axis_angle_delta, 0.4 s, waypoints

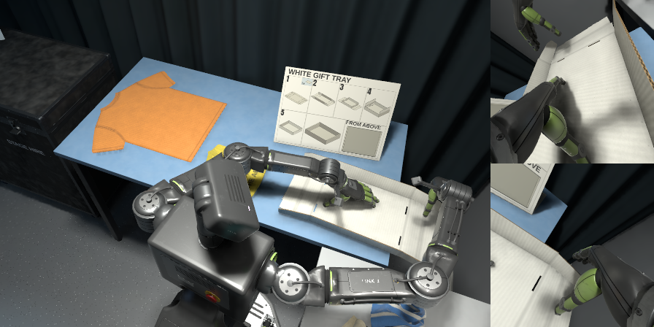R 575 -506 871, 4 0 -100, 100 3 4, 96, tips 15 -12 123, 21 105 124, 4 106 125, -12 107 122, -28 105 102. L 470 -274 794, 1 0 -100, -50 87 0, 96, tips 16 38 104, 22 -132 105, 1 -151 105, -13 -131 104, -31 -125 83. Base. Camera -324 -269 1892, 56 29 -78, 48 -88 1

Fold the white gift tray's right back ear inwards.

right position: -0.1 -2.5 -2.6; rotation: -0.03 0.71 -0.70 3.3; gripper: 9.6; thumb: 0.0 0.0 0.0; index: 0.0 0.1 0.0; middle: 0.0 0.0 0.0; ring: 0.0 0.1 0.0; little: 0.0 0.0 0.0
left position: 0.3 0.2 -1.3; rotation: 0.12 0.34 0.93 1.5; thumb: -0.2 -0.1 0.1; index: -0.3 0.2 0.2; middle: 0.0 0.5 0.5; ring: 0.0 0.0 0.0; little: 0.0 0.0 0.0
base: 0.0 0.0 0.0
